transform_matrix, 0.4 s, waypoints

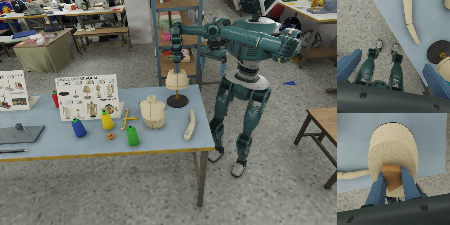R 334 -341 266, 0 0 -100, -70 -72 0, 27. L 417 -13 402, 0 0 -100, 0 -100 0, 110. Base. Camera 1244 503 906, -53 -56 -63, -69 72 -5
right matrix: 0.716 -0.698 0.002 0.334 -0.698 -0.716 -0.005 -0.341 0.004 0.002 -1.000 0.266; gripper: 0.027
left matrix: 1.000 0.000 -0.001 0.417 0.000 -1.000 0.000 -0.013 -0.001 0.000 -1.000 0.402; gripper: 0.110
base: 0.000 0.000 0.000

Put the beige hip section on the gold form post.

right matrix: 0.715 -0.700 0.003 0.336 -0.700 -0.715 -0.004 -0.340 0.005 0.001 -1.000 0.261; gripper: 0.001
left matrix: 1.000 0.000 0.000 0.416 0.000 -1.000 -0.001 -0.012 0.000 0.001 -1.000 0.402
